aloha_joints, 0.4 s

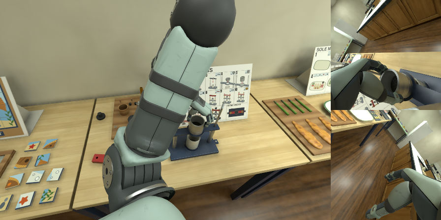R joints 167 21 31 129 52 -9 19, 444 -221 1112, 0 0 -100, 91 -42 0, 81, tips 13 -8 103, 20 86 105, 5 88 106, -9 34 55. L joints 149 6 -63 128 -69 -21 -73, 355 343 1038, 1 3 -100, -71 70 1, 53, tips 13 -1 105, 20 -67 105, 5 -67 105, -8 -36 47. Torso joints 749. Base. Head 65 46. Camera 87 73 1483, 29 63 -72, 91 -42 0
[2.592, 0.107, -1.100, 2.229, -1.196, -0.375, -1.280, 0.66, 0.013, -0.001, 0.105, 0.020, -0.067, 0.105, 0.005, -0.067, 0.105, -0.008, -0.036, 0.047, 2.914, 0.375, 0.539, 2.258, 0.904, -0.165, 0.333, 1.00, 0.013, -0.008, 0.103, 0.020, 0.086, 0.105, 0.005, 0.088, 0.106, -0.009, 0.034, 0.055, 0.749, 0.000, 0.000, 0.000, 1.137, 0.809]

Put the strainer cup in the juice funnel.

[2.590, 0.107, -1.099, 2.230, -1.195, -0.373, -1.282, 0.87, 0.013, 0.008, 0.104, 0.020, -0.079, 0.105, 0.005, -0.078, 0.105, -0.008, -0.035, 0.050, 2.915, 0.375, 0.539, 2.258, 0.904, -0.166, 0.333, 1.00, 0.013, -0.008, 0.103, 0.020, 0.088, 0.106, 0.005, 0.088, 0.105, -0.009, 0.033, 0.055, 0.749, 0.000, 0.000, 0.000, 1.137, 0.809]
